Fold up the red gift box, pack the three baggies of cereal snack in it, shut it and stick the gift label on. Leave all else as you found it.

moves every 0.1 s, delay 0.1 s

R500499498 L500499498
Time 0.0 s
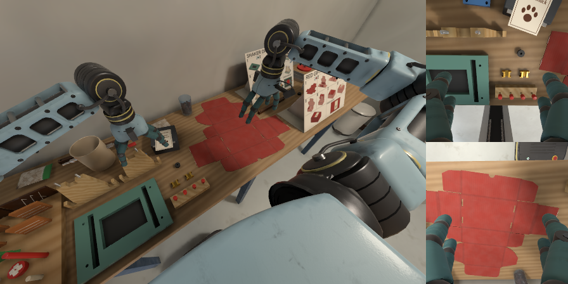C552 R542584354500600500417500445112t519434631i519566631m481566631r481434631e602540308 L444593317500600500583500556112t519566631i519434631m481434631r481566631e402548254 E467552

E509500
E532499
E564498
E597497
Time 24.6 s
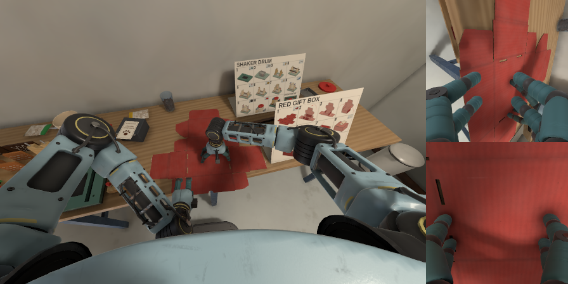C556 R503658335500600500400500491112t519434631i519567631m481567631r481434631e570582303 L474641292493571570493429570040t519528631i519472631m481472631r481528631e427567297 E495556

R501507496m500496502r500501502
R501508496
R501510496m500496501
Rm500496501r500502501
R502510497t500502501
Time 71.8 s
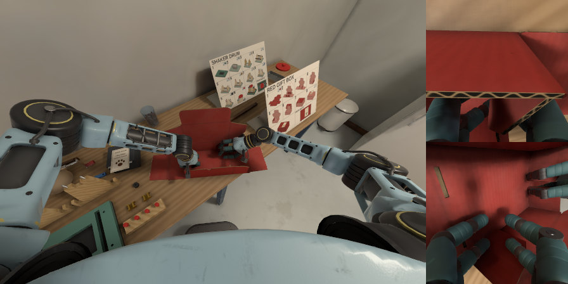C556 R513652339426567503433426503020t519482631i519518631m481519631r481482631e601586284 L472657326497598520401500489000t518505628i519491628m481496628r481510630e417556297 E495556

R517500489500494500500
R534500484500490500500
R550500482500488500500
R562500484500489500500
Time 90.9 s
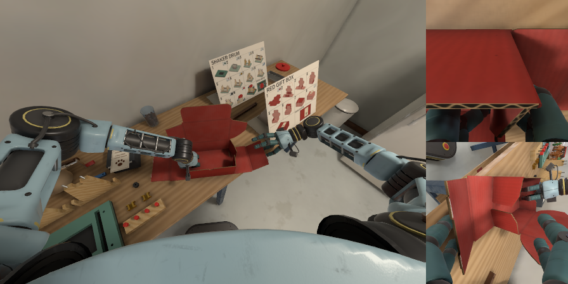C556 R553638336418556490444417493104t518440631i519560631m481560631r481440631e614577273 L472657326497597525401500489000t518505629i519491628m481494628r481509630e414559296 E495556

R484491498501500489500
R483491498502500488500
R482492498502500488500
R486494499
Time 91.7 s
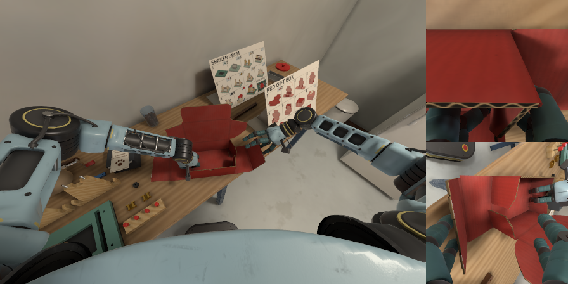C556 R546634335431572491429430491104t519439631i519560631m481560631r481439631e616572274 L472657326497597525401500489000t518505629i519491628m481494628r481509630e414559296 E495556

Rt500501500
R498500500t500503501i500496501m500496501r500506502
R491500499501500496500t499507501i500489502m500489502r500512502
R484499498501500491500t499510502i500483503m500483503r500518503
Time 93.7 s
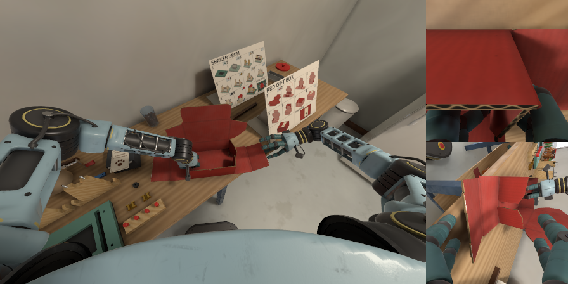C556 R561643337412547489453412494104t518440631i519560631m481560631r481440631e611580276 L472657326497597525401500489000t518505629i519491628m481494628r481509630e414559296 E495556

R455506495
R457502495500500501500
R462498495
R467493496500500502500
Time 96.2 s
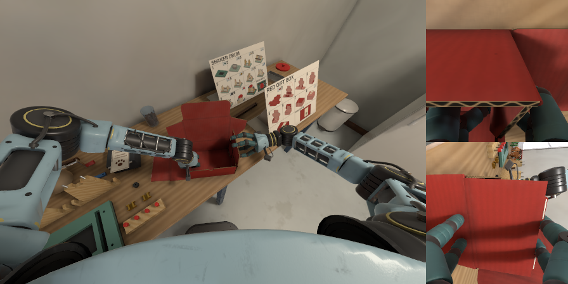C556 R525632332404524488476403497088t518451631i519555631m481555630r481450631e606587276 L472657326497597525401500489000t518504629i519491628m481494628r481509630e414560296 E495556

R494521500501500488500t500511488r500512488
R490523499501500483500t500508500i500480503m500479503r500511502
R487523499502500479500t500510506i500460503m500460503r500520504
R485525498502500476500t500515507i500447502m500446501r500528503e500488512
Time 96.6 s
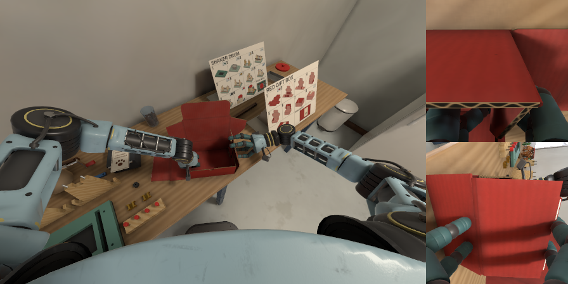C556 R524636333408537489464407495090t519463624i519569627m481568626r481460626e606586278 L472657327497597526401499489000t518505629i519491628m481494628r481509630e414560296 E495556

R485528498502500475500t500514503r500527499
R499502504499500502500i500446502m500446502r500525497 L499502503
Ri500448502
Rt500504501i500456502m500455501r500516498
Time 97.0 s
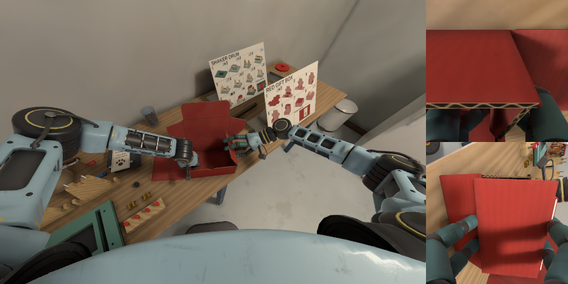C556 R523637333416553489448415493076t518469630i519561629m481560629r481468630e608581281 L472657327497597526401500489000t518504629i519490628m481494628r481509630e415560297 E495556

Rt500508499i500459500m500458500r500519497
Rt500512498i500460498m500460498r500523495 L498503502500500500500
Rt500514498i500460498m500460498r500526495
Rm500460497
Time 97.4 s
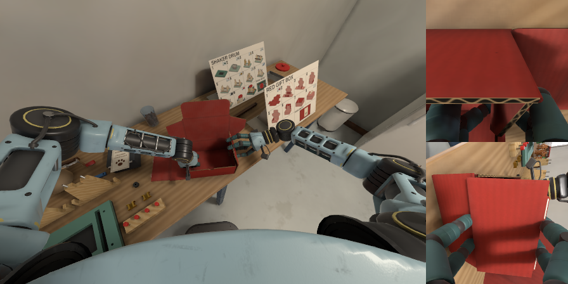C556 R523635333412546489455411494074t519463631i519553630m481553630r481462631e608582279 L472657327497597526401500489000t518505629i519491629m481494628r481509630e414560296 E495556

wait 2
L499507502
L499509502
L499511502
hold
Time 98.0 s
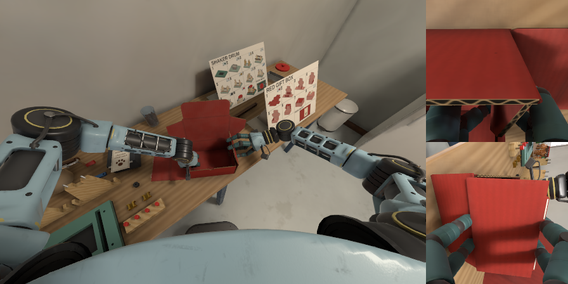C556 R523635333411545489455411494074t519463631i519553631m481552630r481462631e608582279 L472657327496597526401499489000t518505629i519491629m481494628r481509630e414560297 E495556

L499512502
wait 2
R499505503t500514498i500465498m500465498r500525495
R500502502t500506499i500484501m500484501r500511499
R500500502t500500501i500501500m500501500r500499500 L499512502
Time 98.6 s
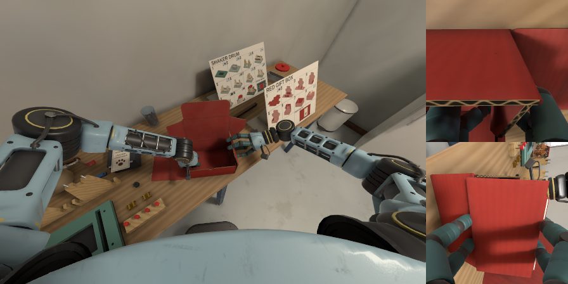C556 R523635334411545489455411494074t519463631i519553631m481552630r481462631e608582279 L472657327496597525401499489000t518505629i519491629m481494628r481509630e415560297 E495556

R499497502t500498501i500503500m500503500r500498500
R500495502499500506500t500496501i500504500m500504500r500496500
R501494502498500511500t500483501i500510501m500510501r500483501
R503493502497500517500t500478500i500511501m500510501r500479500
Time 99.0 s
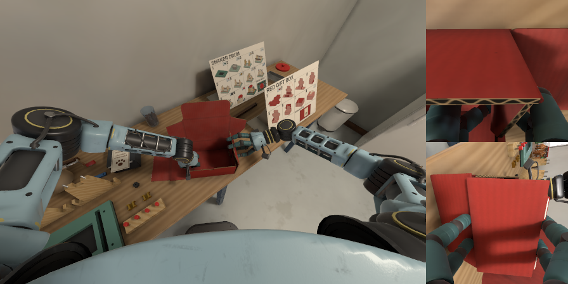C556 R524634333411544489456410494082t519459632i519557630m481557630r481458631e609582278 L472657327497597525401499489000t518505629i519491628m481494628r481509630e415560296 E495556

R505493502496500521500t500479497i500505500m500504500r500480498
R508494502496500523500t500490498i500496500m500497500r500485497
R510496502497501524500t500504501i500492503m500492503r500504501e484526492
R511499502497501524500t500515503i500483505m500483505r500521504e479529493
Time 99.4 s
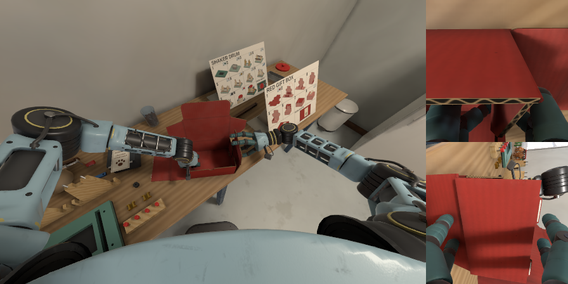C556 R525631333404525487475403498112t519436630i519564631m481563631r481436631e606587277 L472657327497597525401499489000t518505629i519491628m481494628r481509630e415560296 E495556

R511502502497501524500t500522503i500474505m500473504r500533503e474531494
R510504502497500522500t500519502i500474503m500473502r500531501e470529498
R509505502498500519500t500510500i500485500m500485500r500520499e470525500
R505504501498500514500t500484498i500519495m500521496r500480497
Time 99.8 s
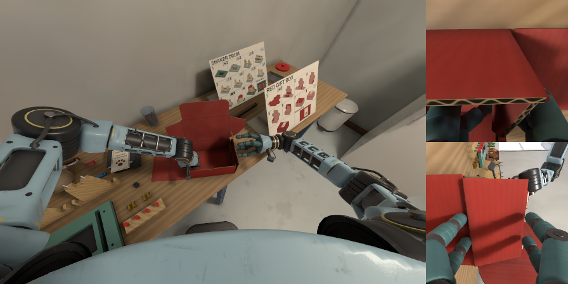C556 R529630334401499488500400501069t519456634i519541636m481540635r481458634e599596275 L472657327497597525401499489000t518505629i519491628m481494628r481509630e415560296 E495556

R502502501r500471496
Rt500485497m500521496r500471494
R499501500500500501500r500481494 L498511501
R499501501t500497499r500496499
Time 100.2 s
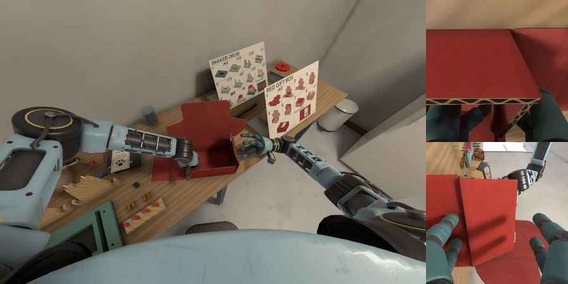C556 R531631334402487488512401502098t519442632i519556632m481557632r481438631e594600275 L472658327497597525401499489000t518505629i519491628m481494628r481508630e415560296 E495556

Rr500506501
Rr500508503
Rt499499500r500506502
R499501502t499500500
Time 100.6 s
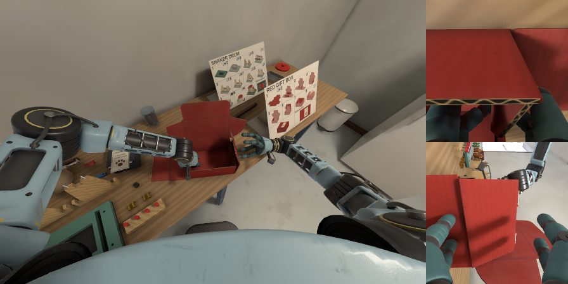C556 R531631334402487488513401502104t519439631i519559632m481560631r481437630e593600275 L472658327497597525401499489000t518505629i519491628m481494628r481508630e414560296 E495556

hold
Rr500502501
hold
Rt500501500r500502500
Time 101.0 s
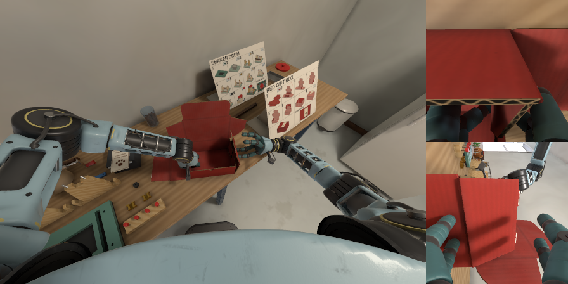C556 R531631334402487488512401502104t518440631i519560631m481560631r481440631e593600275 L472658327497597525401499489000t518505629i519491628m481494628r481508630e414560296 E495556

Rr500503500
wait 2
R497504500t501512500i500489500m500488500r500512500
R495508498r500512500
R494512498500500499500t500512500i500490500m500489500r500512500e491506499
R494514499500500498500t500511493i500490496m500489494r500512493e490507500
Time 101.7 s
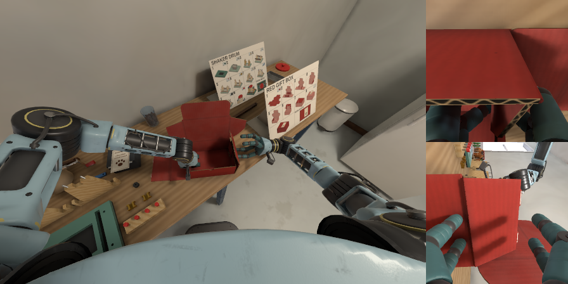C556 R530632334402487488512401502085t519450631i519551632m481550631r481450631e593600275 L472658327497597525401499489000t518505629i519491628m481494628r481508630e414560296 E495556

R492515499500500495500t500512488i500490491m500489489r500512488
R489515499500500493500t500507491i500490490m500493492r500507491
R487512499501500490500t500504494i500494491m500495492r500504493
R485510499502500487500t500503499i500494500m500494499r500505499
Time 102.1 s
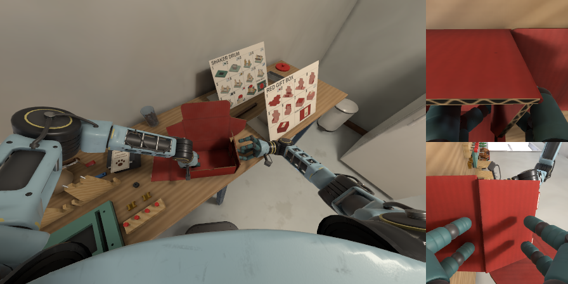C556 R528637333401493488507400502060t519463621i519539623m481539623r481463621e590602275 L472657327497597525401499489000t518505629i519491628m481494628r481508630e414560296 E495556

R487506499502500483500t500510497i500485499m500484497r500514497
R489505500502500480500t500500499i500500497m500500498r500499499
R490503500502500478500i500503496r500495499
R491503500503500476500r500491499
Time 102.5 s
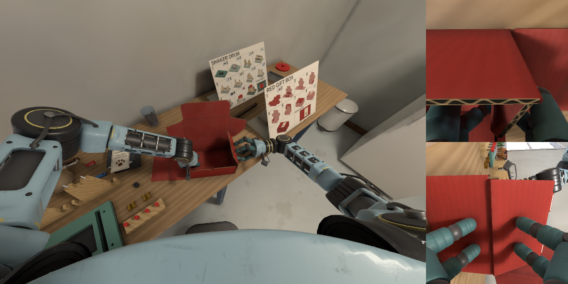C556 R524639333401511488489401499048t519467619i519532621m481532620r481469619e594600273 L472657327497597525401499489000t518505629i519491628m481494628r481508630e414560296 E495556

R491503500503500476500r500493499
R492504500503500475500t500499500r500497500
R492504500503500475500r500499500
R492505500503500475500r500500501e512480511
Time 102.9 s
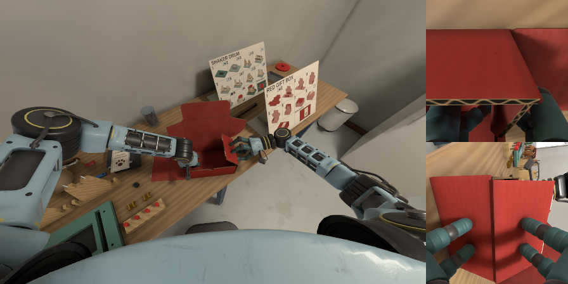C556 R522641332408537488463407496056t519464619i519536619m481537619r481463619e601595273 L472657327497597525401499489000t518505629i519491628m481494628r481508630e414560296 E495556

R492506500503500476500
R493507500503500477500
R493507500503499477500
R493508500503499476500
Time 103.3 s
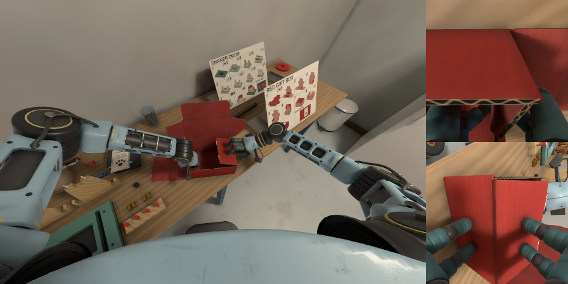C556 R520644332421560490440420493057t519464619i519536619m481537619r481463619e604590276 L472658327497597525401499489000t518505629i519491628m481494628r481508630e414560296 E495556

R493508500503500475500
R494509501503500475500
R494509501503500475500m500499500
R494508501503500474500
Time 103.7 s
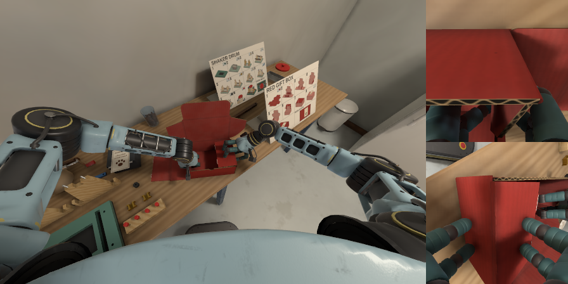C556 R519647332440579492421439490057t519464619i519537619m481537619r481463619e603587281 L472658327497597525401499489000t518505629i519491628m481494628r481508630e415560296 E495556

R495508501503500474500
R496507501503500476500
R497505502503500482500r500500499
hold
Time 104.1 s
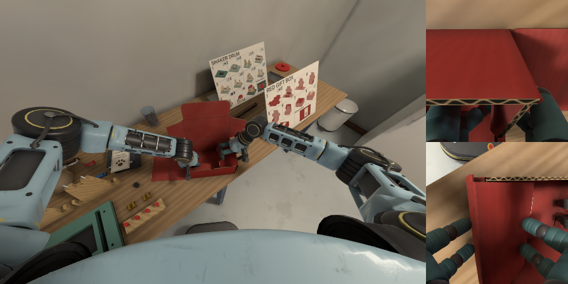C556 R518649331463593494408463489057t519464619i519537619m481536619r481463619e598586287 L472658327497597525401499489000t518505629i519491628m481494628r481508630e415560296 E495556

hold
hold
hold
hold
L498512502497500500500
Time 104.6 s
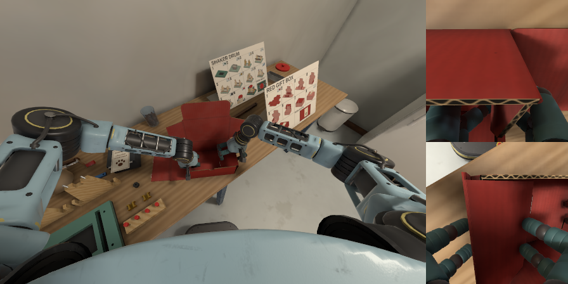C556 R518650332469595496406469488057t519463619i519537619m481536619r481463619e595586290 L472658327497597525401499489000t518505629i519491628m481494628r481508630e415560296 E495556

L498512503491500499500
L498512503486500498500
L498512503485499498500
L498512503487499498500
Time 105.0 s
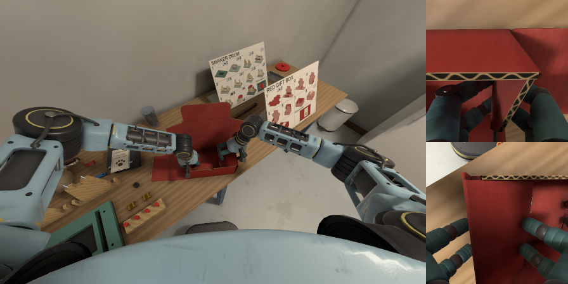C556 R518650332469595496406469488057t519463619i519537619m481536619r481463619e595586290 L472658327498599515401499489000t518505629i519491628m481493628r481508629e415560296 E495556

hold
L499510501
Rm500501500
hold
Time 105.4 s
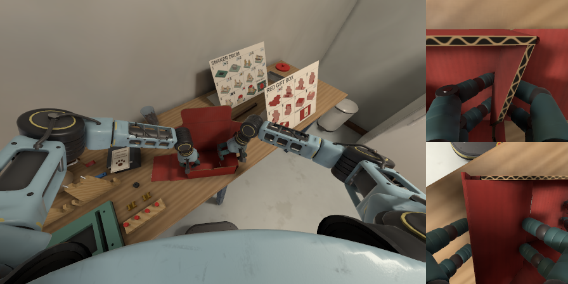C556 R518650332469595496406469488057t519463619i519537619m481536619r481463619e595586289 L472659327499600506401499489000t518505629i519491628m481493629r481507629e416561296 E495556

hold
Rr500500501
R499501500500500499500i500492493m500491493r500501500
R500506501500501494500i500488491m500488491 L499511500
R502510502501501488500i500501501m500489492r500501500
R504513503502501484500t500504499i500500502m500500502r500505499
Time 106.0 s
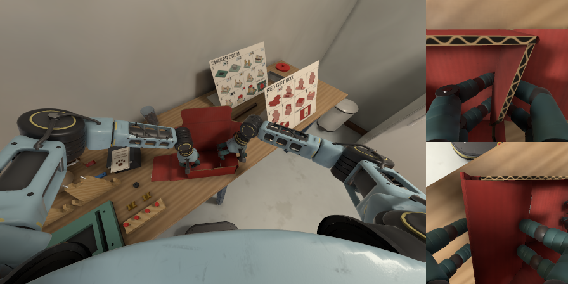C556 R518650332470595496405470488051t519463619i519530614m481530614r481463619e595586290 L472659327499600506401500489000t518505629i519491628m481493629r481507629e416561296 E495556

R506513503502501482500t500505499i500498502m500499503r500507499
R507514502502500482500i500495499 L499511500500500500500
R506512502502500484500t500503498i500494497m500497500r500505498
R504508502501500489500
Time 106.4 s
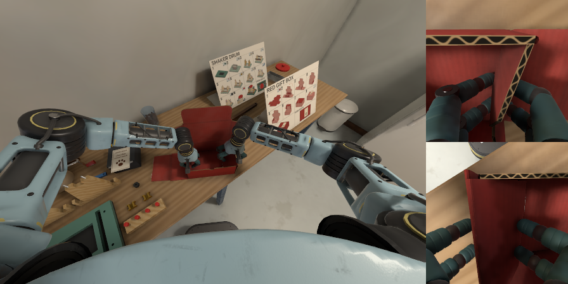C556 R520654332487599498401487489046t519468618i519529616m481528614r481469618e590586293 L472659327499600506401500489000t518504629i519491628m481493629r481507629e416561296 E495556

R502505501501500493500t500502499i500497498m500497499
Rt500502499i500497498m500497498r500502498
Rt500502499r500502498
Rt500502498m500498498
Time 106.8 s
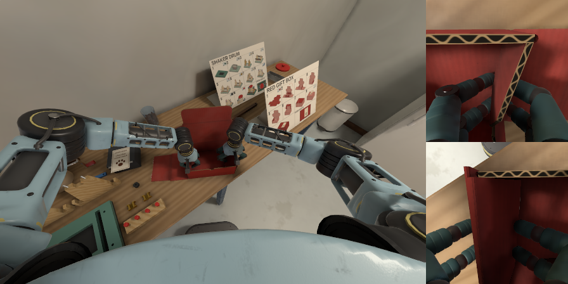C556 R521656332497600499401497488040t519470616i519526613m481526613r481472616e587587295 L472659327499600505401500489000t518504629i519491628m481493629r481507629e416561296 E495556

Ri500498498m500498498r500502498
Rt500502498i500498498
Ri500498498m500498498r500502498
Rt500502498i500498498m500498498r500502498
R501501501t500502498m500498498r500502498
R503502501500500498500i500498499r500502498
